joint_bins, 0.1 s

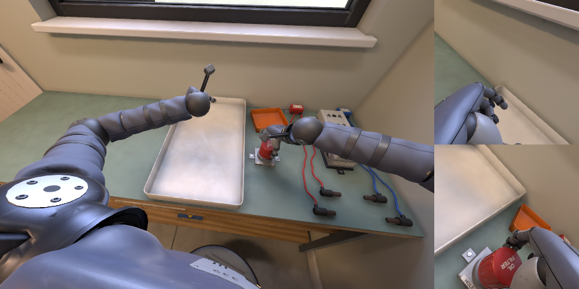R joints 86 22 -103 96 55 -51 54, 557 22 78, 0 -1 -100, 82 57 -1, 66, tips 15 6 124, 24 88 125, 7 87 126, -10 40 66, -21 39 60. L joints 49 54 -55 114 9 -90 145, 618 329 176, 77 -13 -62, -17 -98 0, 39, tips 15 -10 124, 15 -84 125, 6 -43 74, -10 -40 67, -22 -39 60. Torso joints 712. Base. Head 26 51. Camera 118 33 577, 56 28 -78, 44 -90 0

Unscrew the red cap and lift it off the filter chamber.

125 118 131 126 120 98 166 176 128 128 128 128 128 128 128 128 128 128 128 128 128 128 128 128 128 128 128 128 128 128 105 128 128 128 128 128 128 128 128 128 128 128 128 128 128 128 128 128 128 128 128 128
